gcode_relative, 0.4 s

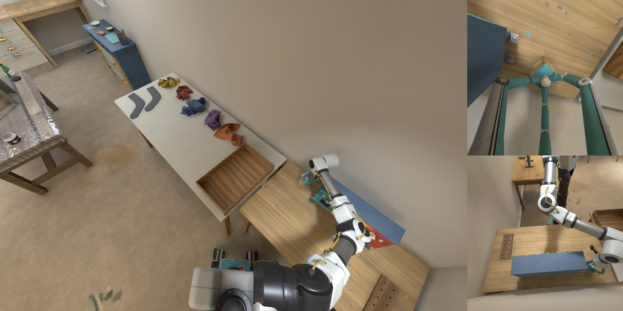R 629 -453 911, 12 5 -99, 79 61 13, 16, tips 0 -13 198, 13 8 199, -14 8 199. Base. Camera 46 -6 2042, 54 5 -84, 8 -100 -1

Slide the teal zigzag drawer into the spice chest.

G91 G1 X3.3 Y0.3 Z13.6 A-0.8 B-2.0 C1.0 S1.5
